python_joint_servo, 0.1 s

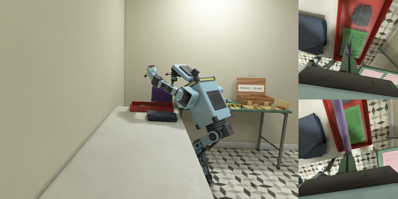R joints 144 7 -71 91 -74 104 46, 431 39 286, 11 10 -99, 68 -73 0, 3. L joints 148 24 -90 61 -65 111 -94, 579 177 287, -12 -9 -99, 69 -73 -2, 3. Torso joints 315. Base. Camera -1128 1931 597, 70 -69 -19, -70 -72 3
right.servo_j([2.513, 0.131, -1.238, 1.593, -1.291, 1.815, 0.808])
right.gripper.move(0.003)
left.servo_j([2.588, 0.415, -1.577, 1.064, -1.130, 1.941, -1.633])
left.gripper.move(0.003)
torso.move(0.315)
base.move(0.000, 0.000, 0.000)

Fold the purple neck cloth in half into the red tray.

right.servo_j([2.516, 0.128, -1.238, 1.594, -1.290, 1.815, 0.813])
right.gripper.move(0.000)
left.servo_j([2.589, 0.420, -1.576, 1.072, -1.129, 1.940, -1.631])
left.gripper.move(0.000)
base.move(0.008, -0.016, -0.013)
